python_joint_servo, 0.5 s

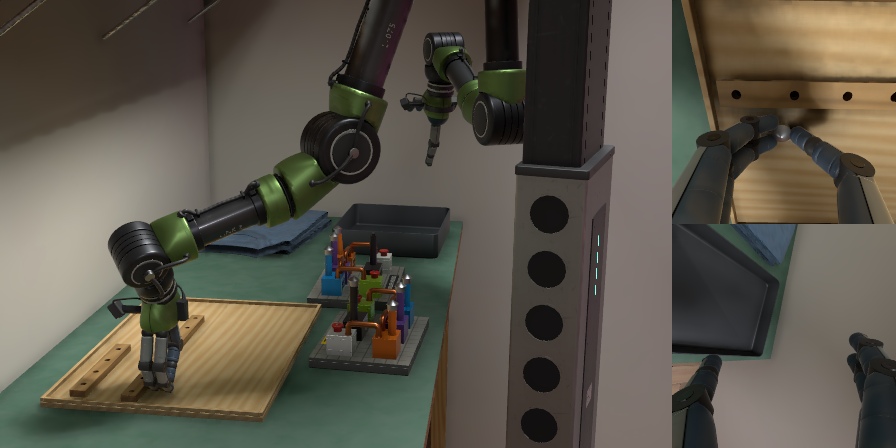R joints 51 -17 131 0 -106 -1, 320 -511 1095, 48 -57 -67, 43 -51 74, 126, tips 0 -75 146, 12 74 147, -12 74 147. L joints 45 13 60 32 -97 52, 402 464 846, 0 0 -100, 18 -98 0, 11, tips 0 15 144, 12 -14 146, -12 -14 146. Torso joints 821. Base. Camera -454 1718 1481, 39 -88 -25, -91 -41 0
right.servo_j([0.893, -0.291, 2.280, 0.007, -1.848, -0.020])
right.gripper.move(0.126)
right.move_thumb(0.000, -0.075, 0.146)
right.move_index(0.012, 0.074, 0.147)
right.move_middle(-0.012, 0.074, 0.147)
left.servo_j([0.791, 0.233, 1.040, 0.556, -1.699, 0.909])
left.gripper.move(0.011)
left.move_thumb(0.000, 0.015, 0.144)
left.move_index(0.012, -0.014, 0.146)
left.move_middle(-0.012, -0.014, 0.146)
torso.move(0.821)
base.move(0.000, 0.000, 0.000)

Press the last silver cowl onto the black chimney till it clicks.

left.servo_j([0.658, 0.103, 1.309, 0.617, -1.739, 1.104])
left.gripper.move(0.000)
left.move_thumb(0.000, 0.011, 0.143)
left.move_index(0.012, -0.011, 0.145)
left.move_middle(-0.012, -0.010, 0.145)
